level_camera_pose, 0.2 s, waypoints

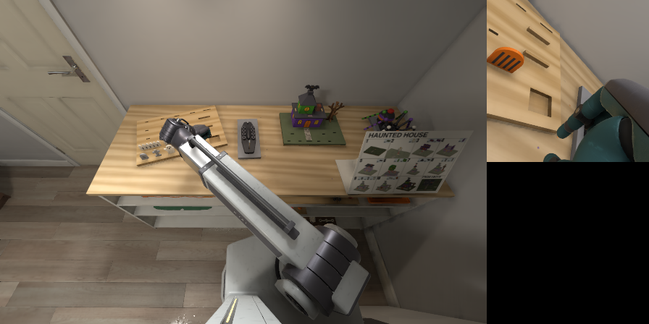R -181 662 529, 24 97 -3, 21 -2 98, 2, tips 21 30 122, 21 66 123, 5 29 74, -8 26 70, -18 29 63. Base. Head 0 57. Camera 799, 0 84 54, 100 0 0
R455666382524597497521498598002t500500500i500500500m500500500r500500500l500500500 B500500500 E500500

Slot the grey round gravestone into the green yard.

R440667381524597498512499599002r500500498l501500502
